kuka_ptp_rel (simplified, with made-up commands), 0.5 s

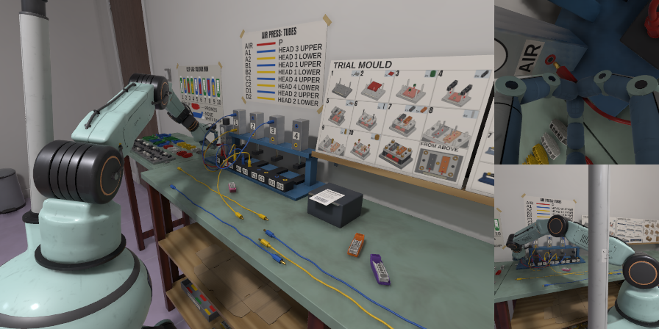R joints -48 57 51 -58 46 -99, 599 498 75, 69 -1 -72, -72 1 -69, 1, tips 0 -7 130, 8 3 133, -8 3 133. Torso joints 202. Base. Camera -111 -610 438, 60 73 -34, 77 -64 -2

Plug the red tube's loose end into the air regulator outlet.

PTP_REL {A1 0.69, A2 1.74, A3 -3.91, A4 1.90, A5 0.64, A6 -3.03}
GRIP(0.0)
